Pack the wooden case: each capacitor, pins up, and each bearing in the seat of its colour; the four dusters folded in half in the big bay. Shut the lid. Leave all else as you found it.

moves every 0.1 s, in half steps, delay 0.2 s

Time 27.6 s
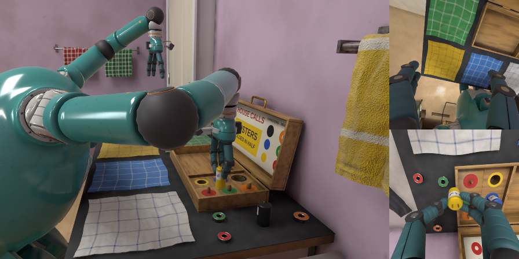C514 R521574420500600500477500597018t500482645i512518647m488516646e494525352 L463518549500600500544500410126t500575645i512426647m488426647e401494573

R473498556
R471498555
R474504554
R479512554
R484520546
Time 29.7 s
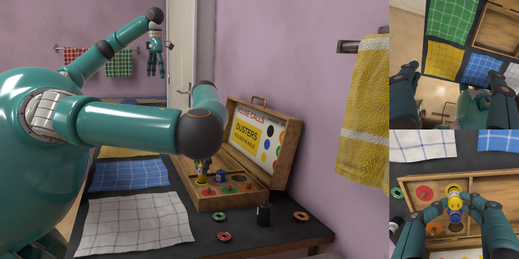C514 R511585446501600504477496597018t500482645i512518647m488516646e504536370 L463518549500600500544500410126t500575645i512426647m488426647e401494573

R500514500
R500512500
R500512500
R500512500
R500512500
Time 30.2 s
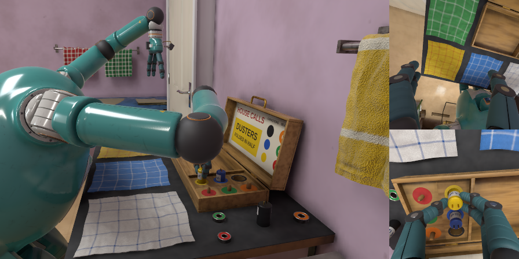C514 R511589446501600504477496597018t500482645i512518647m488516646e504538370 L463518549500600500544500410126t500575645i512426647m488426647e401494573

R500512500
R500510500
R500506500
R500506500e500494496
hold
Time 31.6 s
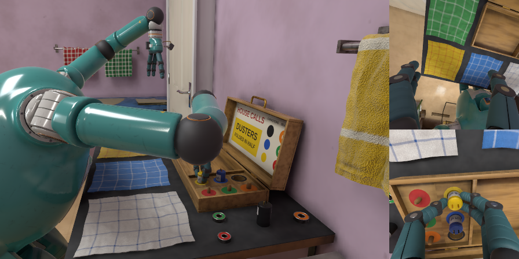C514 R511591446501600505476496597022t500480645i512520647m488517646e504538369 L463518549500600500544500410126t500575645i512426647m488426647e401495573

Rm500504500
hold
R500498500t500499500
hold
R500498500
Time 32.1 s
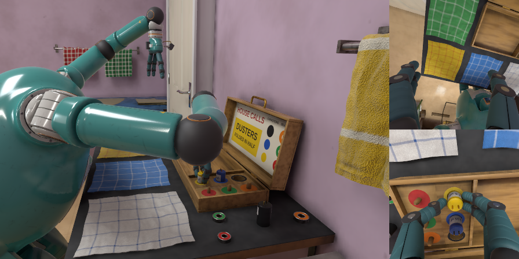C514 R511592446501600504477496597028t500477645i512523647m488522646e504538369 L463518549500600500544500410126t500575645i512426647m488426647e401495573

hold
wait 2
R500486500
R500474500
R500470500
R500472500
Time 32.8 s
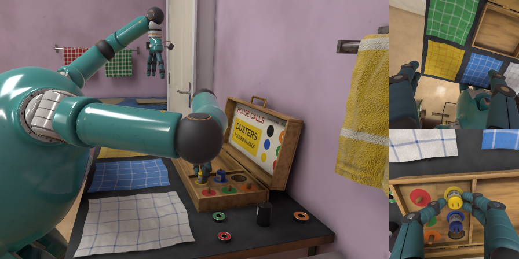C514 R511588446501600505477496597029t500476645i512523647m488522646e504537369 L463518549500600500544500410126t500575645i512426647m488426647e401495573

R500482500
hold
hold
R502490496t500495501i500505500m500505501
R506476492t500490501i500510500m500511501
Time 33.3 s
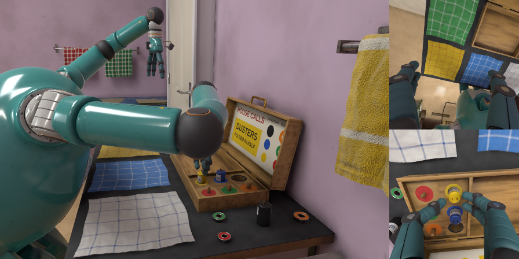C514 R511585446501600504477496597029t500476645i512523647m488522646e504535370 L463518549500600500544500410126t500575645i512426647m488426647e401495573

R514464484t500490500m500510500
R519462476
R529474465
R536488457497500501500
R541498452
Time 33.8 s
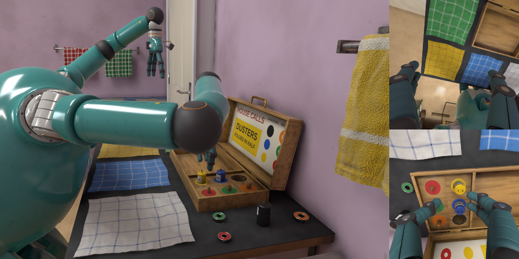C514 R515577440501600505477496597050t500466645i512532647m488533646e502531365 L463518549500600500544499410126t500575645i512426647m488426647e401495573

R543500451
R543498451498500499500
R543498451
R543498451497500501500
R541500452
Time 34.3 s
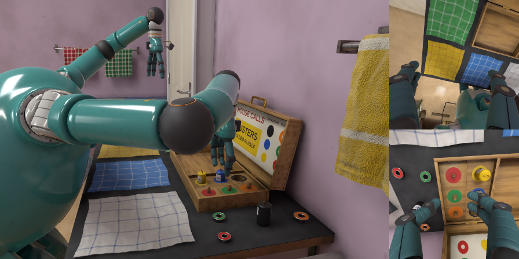C514 R527576427501600503476497597050t500465645i512533647m488533646e498529357 L463518549500600500544499410126t500575645i512426647m488426647e401495573

R541500452
R543498451498500499500
R543498451e490488487
R542500453498500499500
R542506455498500499500
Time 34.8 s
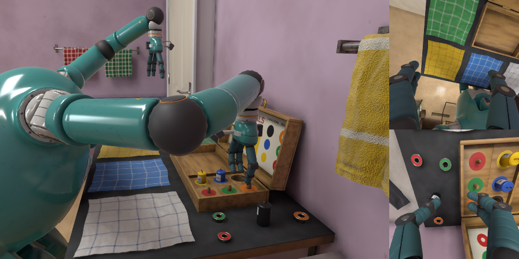C514 R538576414500600501476499597050t500465645i512533647m488533646e495527353 L463518549500600500544499410126t500575645i512426647m488426647e401495573

R540514459
R534520467498500499500
R528524475
R520522485
R513516490
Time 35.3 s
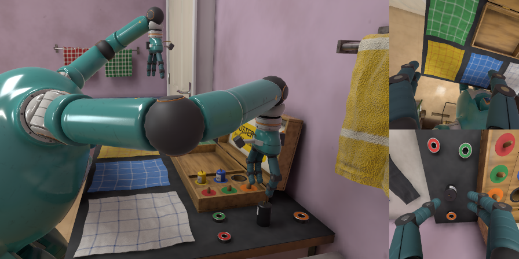C514 R548580404500600500476500597050t500465645i512533647m488533646e494528352 L463518549500600500544499410126t500575645i512426647m488426647e401495573

R507508494
R503502499
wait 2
R499504502i500499500
R499508502t500504500i500497500m500497500
R500516500t500502500i500499500m500498500
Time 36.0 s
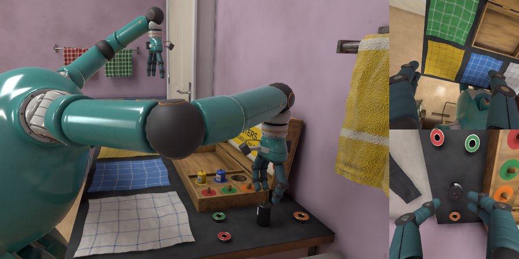C514 R550582402500600500476500597050t500465645i512533647m488533646e495529352 L463518549500600500544500410126t500575645i512426647m488426647e401495573

R498520499t500504500i500497500m500497500
R498522499t500499500i500501500m500500501
R500522500t500499500i500501500m500501500
R500522500t500499500i500501500m500501500
R500522500
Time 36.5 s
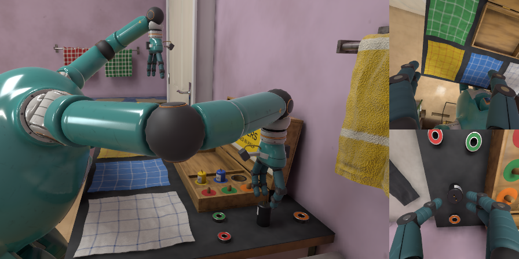C514 R550587402500600500476500597046t500468645i512531647m488531647e495530352 L463518549500600500544500410126t500575645i512426647m488426647e401495573

R500520500
R500516500
R500510500
R500506500
R500504500
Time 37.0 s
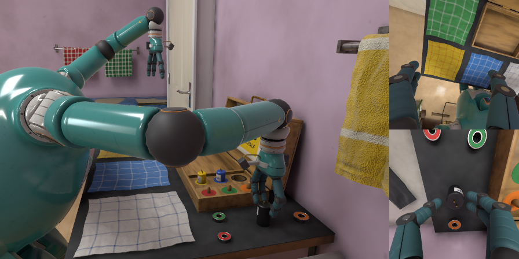C514 R550592402500600500476500597047t500467645i512531647m488532647e495532352 L463518549500600500544500410126t500575645i512426647m488426647e401495573

hold
hold
hold
Rt500505500i500495500m500495500
hold
Rt500505500i500495500m500495500
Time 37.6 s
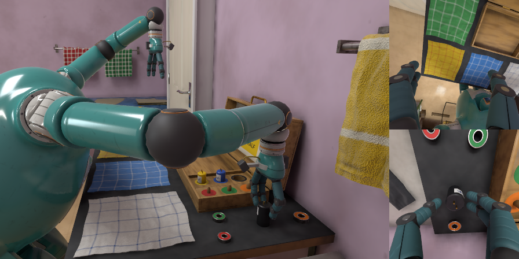C514 R550592402500600500476500597045t500468645i512531647m488531647e495532352 L463518549500600500544500410126t500575645i512426647m488426647e401495573

Rt500505500i500494500m500495500
Rt500505500i500495500m500495500
Rt500505500i500494500m500495500
Rt500505500i500494500m500495500
Rt500499500i500499500m500495500
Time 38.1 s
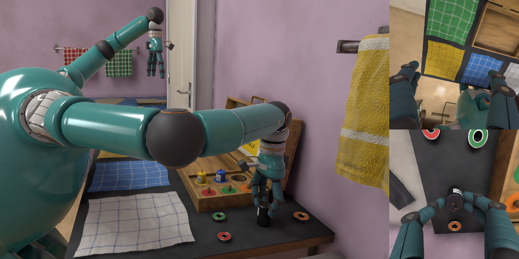C514 R550592402500600500476500597031t500476646i512523647m488523647e495532352 L463518549500600500544500410126t500575645i512426647m488426647e401495573

Rt500499500i500500499m500495500
Rt500502500i500497499m500499500
Rt500508498i500494498m500498499
Rt500512496i500491498m500495498
Rm500494498
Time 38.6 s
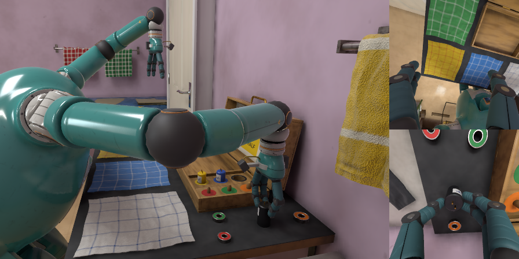C514 R550592402500600500476500597028t500476646i512523647m488520647e495532352 L463518549500600500544500410126t500575645i512426647m488426647e401495573

Ri500490498m500493498
Rt500510497i500490497
hold
Ri500489497
R500494500t500511497
R500482500m500492498
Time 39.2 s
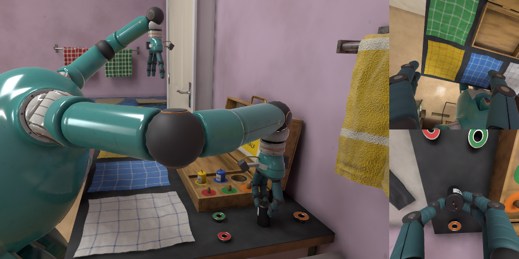C514 R550592402500600500476500597026t500477645i512522647m488519647e495532352 L463518549500600500544500410126t500575645i512426647m488426647e401495573

R500464500m500492497
R500448500t500512496
R499442502i500489497
R499446508
R497456521
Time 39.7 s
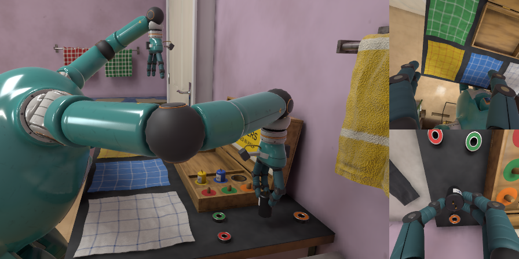C514 R550582402500600500476500597026t500477645i512522647m488519646e495529352 L463518549500600500544500410126t500575645i512426647m488426647e401495573

R494470533t500513496i500488497e515490522
R493482545t500514495i500488496m500491497
R493492556
R491498560
R491498561
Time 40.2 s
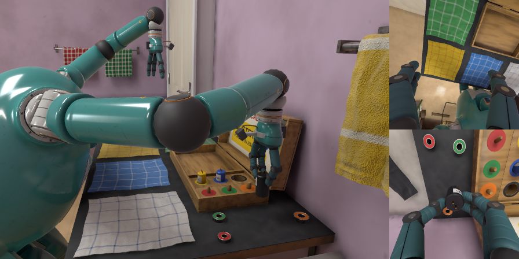C514 R548575412500600500476500597026t500477645i512522647m488519646e498528358 L463518549500600500544500410126t500575645i512426647m488426647e401494573

R490500563
R492500562
R492500562
R491500561
R491500561
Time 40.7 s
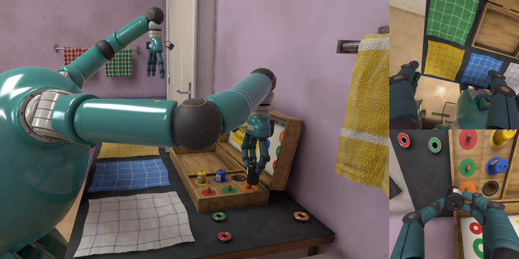C514 R546575429500600500476500597026t500477645i512522647m488519646e504531370 L463518549500600500544500410126t500575645i512426647m488426647e401494573

R492498562
R491502560
R491508560e512502547
R493516551e510504542
R493522541e506510531
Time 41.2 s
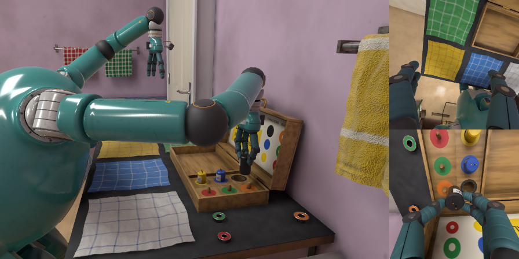C514 R544576446500600500476500597026t500477645i512522647m488519646e508533382 L463518549500600500544500410126t500575645i512426647m488426647e401495573

R494524528e504512521
R496520520
R497512512
hold
hold
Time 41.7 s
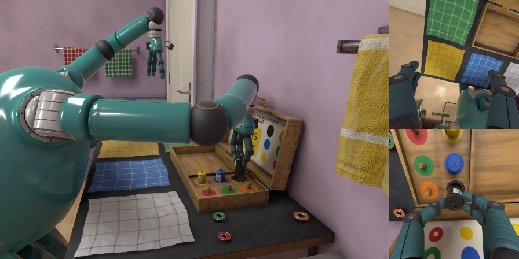C514 R542581453500600500476500597026t500477645i512522647m488519646e509535388 L463518549500600500544500410126t500575645i512426647m488426647e401495573

hold
R500502500
R500506500501500503500
R499510502
R499510502501500503500
R499512502
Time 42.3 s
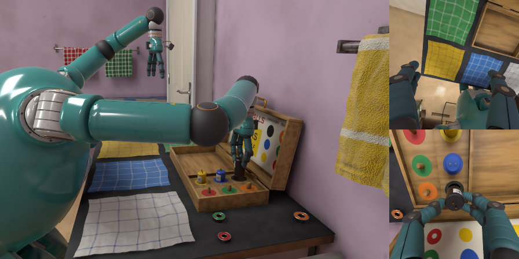C514 R542582454499600501476499597026t500477645i512522647m488519646e509536388 L463518549500600500544500410126t500575645i512426647m488426647e401495573

R499512502502500501500
R499512502
R502512501
R500514500
R500514500
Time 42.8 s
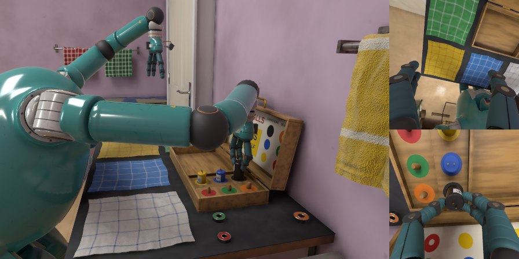C514 R542585454498600501476498597026t500477645i512522647m488519646e509538388 L463518549500600500544500410126t500575645i512426647m488426647e401495573

R500512500
R500512500
R500514500
R500512500
R500510500
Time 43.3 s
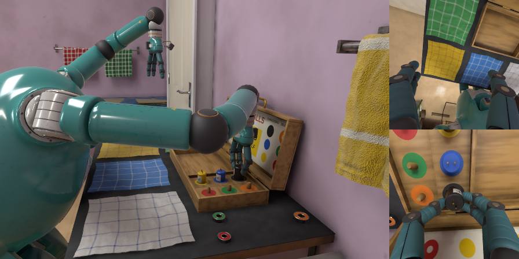C514 R542589454498600501476498597026t500477645i512522647m488519646e509540388 L463518549500600500544500410126t500575645i512426647m488426647e401495573

R499510502
R500508500
R500504500
hold
hold
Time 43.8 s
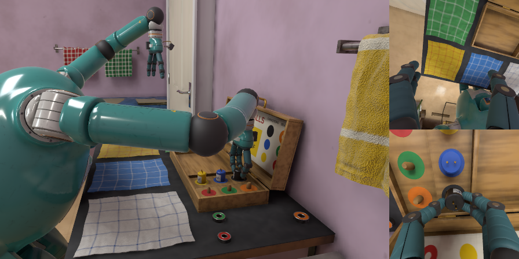C514 R542591454498600502476498597027t500477645i512523647m488519646e509541388 L463518549500600500544500410126t500575645i512426647m488426647e401495573

Rt500507498i500494499m500495499
Rt500499500i500499500m500499500
Rt500499500i500501500m500502500
Rt500498500i500503500m500503500
Rt500497500i500504500m500504500
R500500500
Rm500503500
Rm500503500
Ri500500499
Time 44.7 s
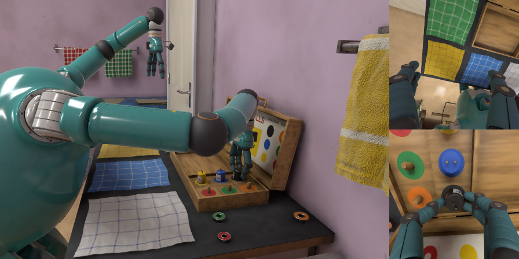C514 R542591454498600501476498597036t500473646i512527647m488524647e509541388 L463518549500600500544500410126t500575645i512426647m488426647e401495573

hold
R500498500i500499500
hold
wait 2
R500486500
R500474500
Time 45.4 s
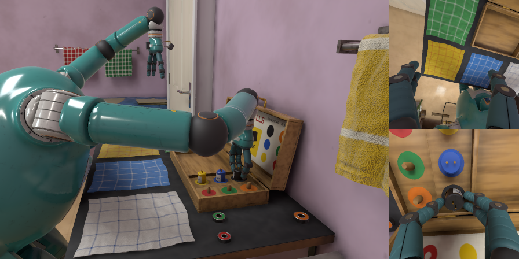C514 R542591454498600502476498597036t500473646i512526647m488526647e509541388 L463518549500600500544500410126t500575645i512426647m488426647e401495573

R500470500
R500474500
R500484500
R500494500
hold
